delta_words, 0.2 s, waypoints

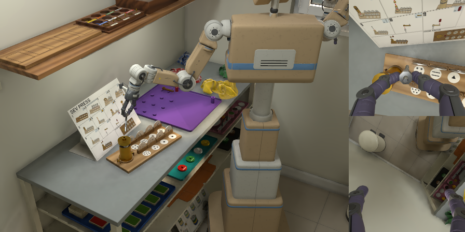R 869 868 2202, 0 100 0, -100 0 2, 126, tips 0 -74 146, 0 74 147. L -248 1063 1722, -29 95 -5, 49 20 85, 15, tips 0 15 145, 0 -17 146. Base. Camera 1285, 0 53 85, 100 0 0

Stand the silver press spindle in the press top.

R right 0 tipaway 0 L left 6 up 25 near 46 tipaway 2 ccw 6 tipright 1 close 14t500476488i500535480 B500500500
